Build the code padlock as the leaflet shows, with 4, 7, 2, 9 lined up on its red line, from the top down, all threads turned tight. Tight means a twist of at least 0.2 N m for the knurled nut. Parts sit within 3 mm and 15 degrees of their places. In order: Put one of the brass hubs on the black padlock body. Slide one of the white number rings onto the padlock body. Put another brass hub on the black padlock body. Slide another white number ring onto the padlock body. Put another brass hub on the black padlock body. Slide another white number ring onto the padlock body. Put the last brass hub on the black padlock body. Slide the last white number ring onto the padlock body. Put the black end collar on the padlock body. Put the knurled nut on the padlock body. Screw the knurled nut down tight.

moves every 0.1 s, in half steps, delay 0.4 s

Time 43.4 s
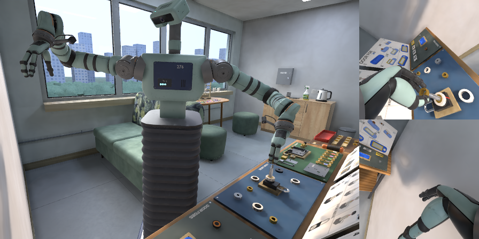C515 R380502409500600500497500400080t513490603i518589604m503590605e355484496 L588573404500600500551500586013t512475604i521450605m505449605e619523493

L500524500
L500526502
L502532502
L502536502
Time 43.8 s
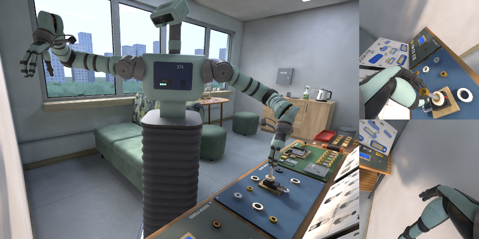C515 R380502409500600500497500400080t513490603i518589604m503590605e355484496 L588576404500600500551500586013t512475604i521450605m505449605e618525494

L500530502
L500518500
L502508500
hold
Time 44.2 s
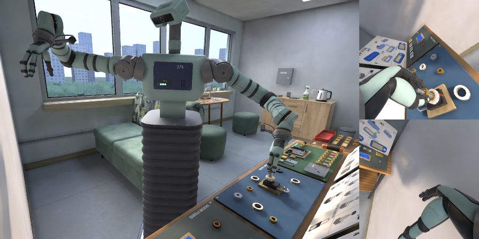C515 R380502409500600500497500400080t513490603i518589604m503590605e355484496 L588583404500600500551500586013t513475604i520450606m505449605e616529494

hold
hold
Lt501491498i499505498m500504499
L502498502t500497499i500502499m500501499
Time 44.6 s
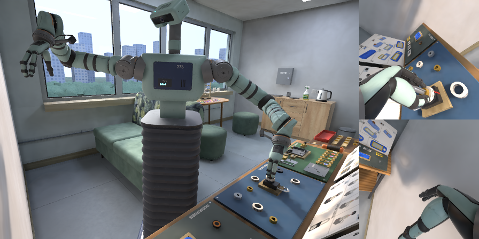C515 R380502409500600500497500400080t513490603i518589604m503590605e355484496 L588587404500600500551500586013t513475604i520450606m505449605e615532494

Lt500501500i500499500m500499500
Li500499500m500499500
Lt500502500i500498500m500498500
Lt500503500i500497500m500498500
Lt500506500i500493500m500493500
Lt500510500i500485500m500488500
Lt500512500i500480499m500486500
Lt500508500i499487499
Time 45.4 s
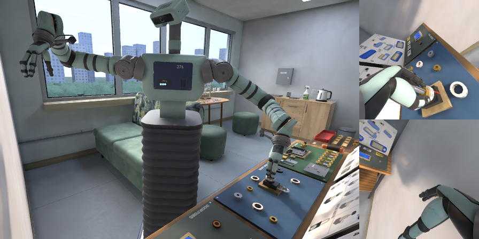C515 R380502409500600500497500400080t513490603i518589604m503590605e355484496 L588587404500600500551500586017t513477604i520448606m505447605e615532494

Li499496500
hold
hold
hold
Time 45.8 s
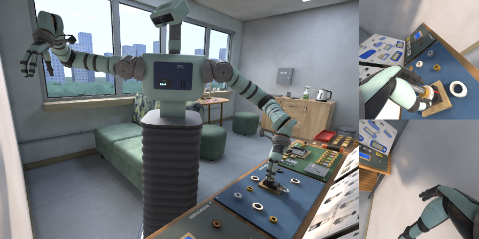C515 R380502409500600500497500400080t513490603i518589604m503590605e355484496 L588588404500600500551500586042t513487605i520432605m505435605e615532494

Li500501500
hold
L500496500
L500494500
L500492502
L500480502500498500500
L500466500500492500500
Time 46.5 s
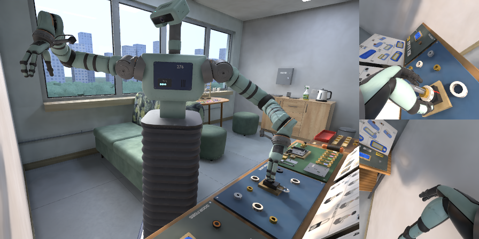C515 R380502409500600500497500400080t513490603i518589604m503590605e355484496 L588588404500600500551500586046t513490604i520431606m505431605e615532494

L500444500500476500500e509482510
L504428503500458500500e510478516
L525430510500442500500e510476524
L548446516500432500500e505484531
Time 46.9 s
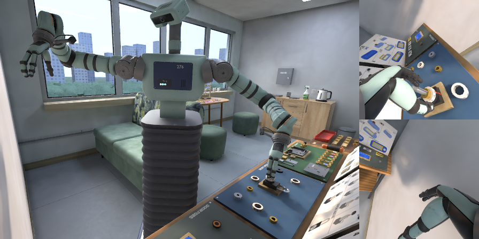C515 R380502409500600500497500400080t513490603i518589604m503590605e355484496 L588585404500600500550500587046t513490604i520431606m505431605e616531494

L571482522500428500500e492504537
L589520527500430500500e479526539
L587552527500432500500e468546533
L575570523500434500500e458562519
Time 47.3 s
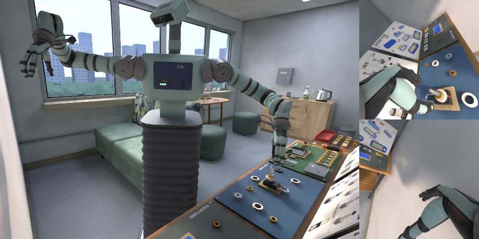C515 R380502409500600500497500400080t513490603i518589604m503590605e355484496 L592571405500600500517500599046t513490605i520431606m505431605e618526497

L564572519500440498500
L552566517502448498500
L533550512502466498500
L515536507500482498500
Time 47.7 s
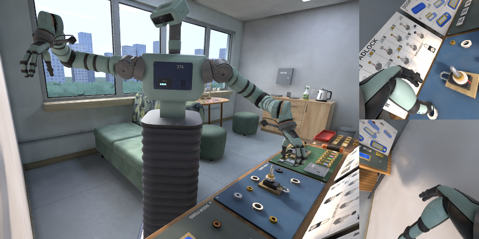C515 R380502409500600500497500400080t513490603i518589604m503590605e355484496 L611579411499600499459500591046t513490605i520431606m505431605e612534506

L508520503500492498500
hold
L500500502
hold
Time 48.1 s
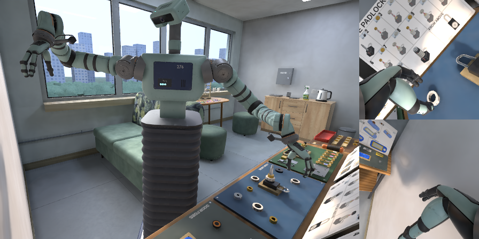C515 R380502409500600500497500400080t513490603i518589604m503590605e355484496 L619590413499600500436500577046t513490605i520431606m505431605e605543506

hold
hold
L500508500
L500518500
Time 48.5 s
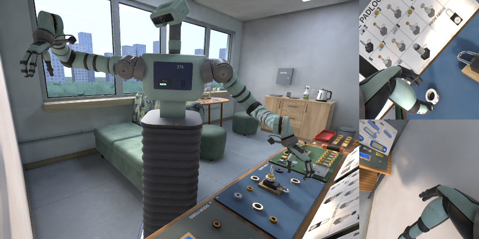C515 R380502409500600500497500400080t513490603i518589604m503590605e355484496 L619591413500600500435500576046t513490605i520431606m505431605e605543506

L500520500
L500520500
L502520500
L500516500
L500508500
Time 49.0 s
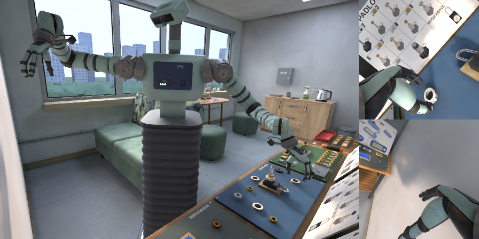C515 R380502409500600500497500400080t513490603i518589604m503590605e355484496 L619594413500600500435500576046t513490605i520431606m505431605e604544506

hold
L500498502
hold
hold
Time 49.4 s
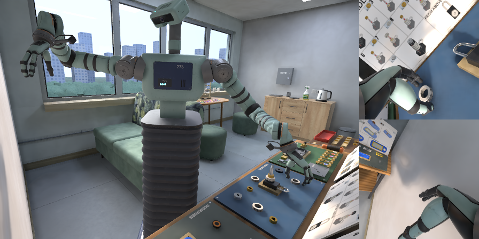C515 R380502409500600500497500400080t513490603i518589604m503590605e355484496 L619598413500600500435500576046t513490605i520431606m505431605e602546505

hold
Lt500495500i500505500m500505500
hold
Lt500495500m500505500
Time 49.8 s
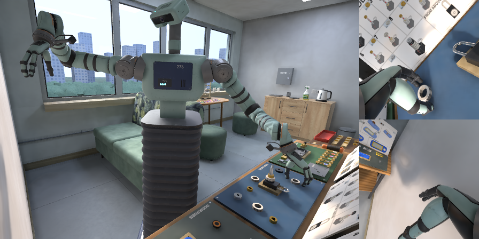C515 R380502409500600500497500400080t513490603i518589604m503590605e355484496 L619599413500600500435500576046t513490605i520431606m505431605e602546505

Lt500496500i500506500m500505500
Lt500496500m500505500
Lt500496500i500506500m500505500
Lt500496500i500506500m500505500
Lt500496500i500506500m500505500
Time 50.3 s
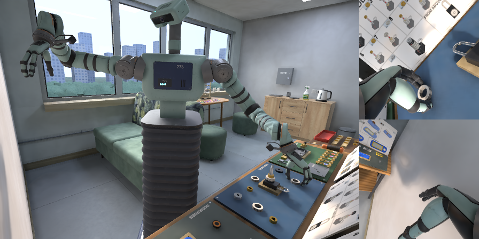C515 R380502409500600500497500400080t513490603i518589604m503590605e355484496 L619599413500600500435500576037t513485605i520436606m505436605e602546505

Lt500501500i500501500m500503500
Lt500493499i500503499m500502499
Lt501486497i499506498m500504498
Lt501481495i499508497m500506497
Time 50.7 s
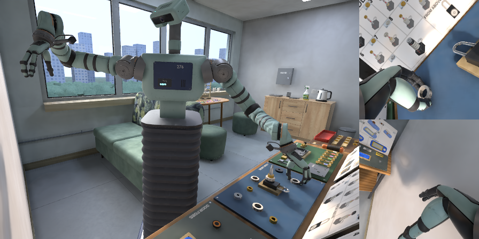C515 R380502409500600500497500400080t513490603i518589604m503590605e355484496 L619599413500600500435500576027t513483605i520443606m505443606e602546505

L500490500m500507497
L500476500t502483495i499510497m500508497
L494462499500504500500i499510498
L483450495500512500500
L467438490500524500500
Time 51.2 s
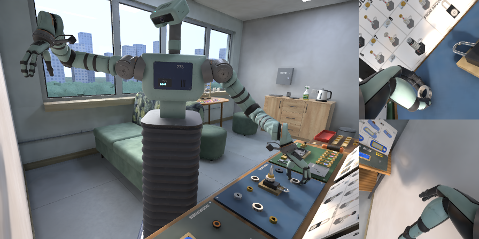C515 R380502409500600500497500400080t513490603i518589604m503590605e355484496 L619598413500600500435500576025t513481604i520443605m505443605e602546505

L454424486500534500500
L442416482500540502500
L431418478500546502500
L423440477502546500500
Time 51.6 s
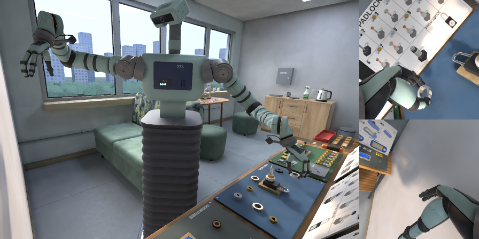C515 R380502409500600500497500400080t513490603i518589604m503590605e355484496 L616590413500600500440500580025t513480604i521443606m505443605e605543506

L419476476502540502500
L427498477500532502500
L446504483500522502500
L469502491500514502500
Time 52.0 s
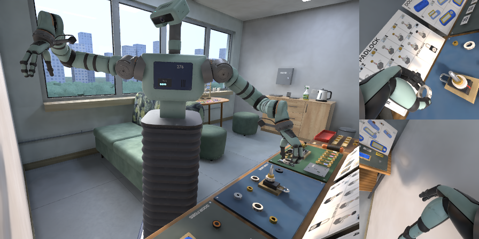C515 R380502409500600500497500400080t513490603i518589604m503590605e355484496 L601572408501600500472500596025t513480604i521443606m505443605e613533502

L488500498
hold
hold
hold
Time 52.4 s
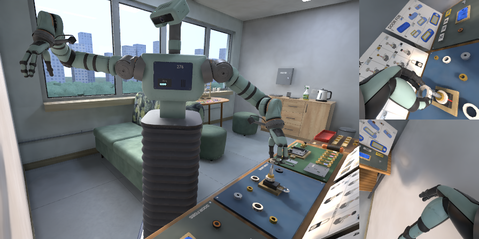C515 R380502408500600500497500400080t513490603i518589604m503590605e355484496 L589572404500600500489500599025t513480604i521443606m505443605e613534497

L500510498
L500524498
L500534500
L500542502
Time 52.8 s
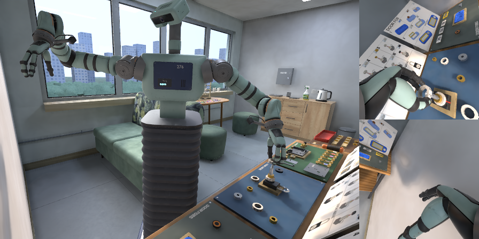C515 R380502409500600500497500400080t513490603i518589604m503590605e355484496 L588573404500600500490500600025t513480604i521443606m505443605e613534496

L502538500
L502528500
L500520502
L500514502
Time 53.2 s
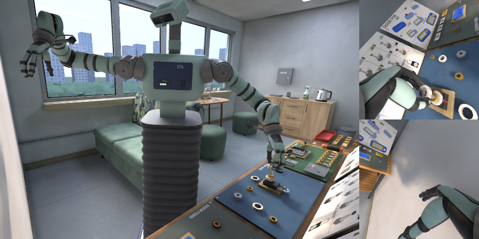C515 R380502409500600500497500400080t513490603i518589604m503590605e355484496 L588579404500600500490500600025t513480604i521443606m505443605e612537497

L502512500
L500510500
L500506500
hold
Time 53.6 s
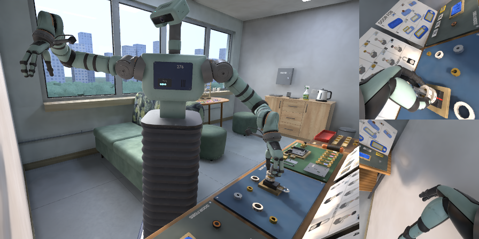C515 R380502409500600500497500400080t513490603i518589604m503590605e355484496 L588586404500600500490500600025t513480604i521443606m505443605e609540498

hold
Lt502487497i498508498m500506498
Lt501496499i499503499m500502499
L500498502t500501500i500499500m500499500
